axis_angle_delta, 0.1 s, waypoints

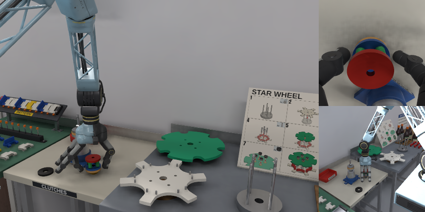R 603 -70 34, -2 1 -100, -65 76 2, 68, tips 0 -47 176, 30 125 157, 0 45 178, -30 125 157. Base. Camera -260 -703 595, 88 37 -29, 39 -92 1

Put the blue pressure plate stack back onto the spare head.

position: 0.0 -0.1 -0.1; rotation: -0.35 -0.89 0.28 0.2; gripper: 4.7; thumb: 0.0 1.2 0.0; index: 0.0 0.0 0.0; middle: 0.0 -1.2 0.0; ring: 0.0 0.0 0.0
base: -0.1 0.0 0.0
